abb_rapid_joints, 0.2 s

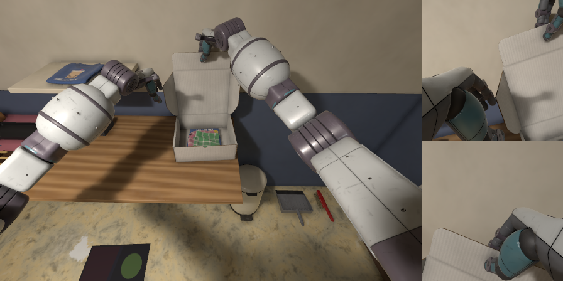R joints 86 9 -43 59 31 -48 33, 1050 37 1198, 40 32 -86, 89 7 45, 1, tips 22 44 153, 30 66 155, 6 66 153. L joints 68 39 -42 90 31 -58 51, 918 231 1083, 35 -22 -91, -93 -17 -32, 51, tips 22 -22 153, 30 -94 154, 6 -94 154. Torso joints 524. Base. Head 0 43. Camera 165 0 1504, 73 0 -68, 0 -100 0
T_ROB_R: MoveAbsJ [85.6,9.2,-43.1,58.8,31.2,-47.9,32.6], vmax, fine, tool0;
T_ROB_R: g_MoveTo 1.2;
T_ROB_R: Set_thumb [21.7,44.2,153.5];
T_ROB_R: Set_index [30.3,65.6,154.9];
T_ROB_R: Set_middle [6.2,66.0,152.7];
T_ROB_L: MoveAbsJ [68.4,38.7,-42.5,90.0,30.9,-57.9,50.8], vmax, fine, tool0;
T_ROB_L: g_MoveTo 51.0;
T_ROB_L: Set_thumb [21.7,-22.3,153.1];
T_ROB_L: Set_index [30.0,-93.7,154.2];
T_ROB_L: Set_middle [6.1,-93.6,154.4];
Set_torso [524.1];
Set_base [0.0,0.0,0.0];
Set_head [0.0,43.1];

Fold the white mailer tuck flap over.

T_ROB_R: MoveAbsJ [85.5,9.2,-43.1,58.9,31.1,-47.7,32.5], vmax, fine, tool0;
T_ROB_R: g_MoveTo 0.0;
T_ROB_R: Set_thumb [22.5,60.1,148.2];
T_ROB_R: Set_index [29.3,55.1,150.8];
T_ROB_R: Set_middle [6.2,64.7,152.5];
T_ROB_L: g_MoveTo 50.7;
T_ROB_L: Set_thumb [21.5,-21.9,153.2];
T_ROB_L: Set_middle [6.1,-93.6,154.5];
Set_base [0.0,-0.1,0.0];
Set_head [-0.2,43.1];
